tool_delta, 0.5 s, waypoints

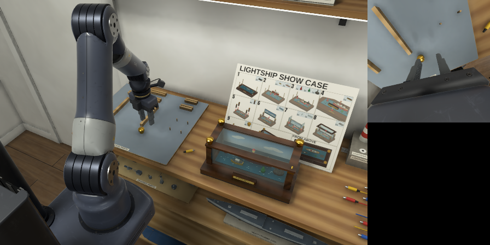R -196 789 934, 1 100 -1, 77 -1 -64, 40. Base. Camera 877, -4 66 75, 100 6 0

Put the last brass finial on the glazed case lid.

R487466526501500474500 B500500500
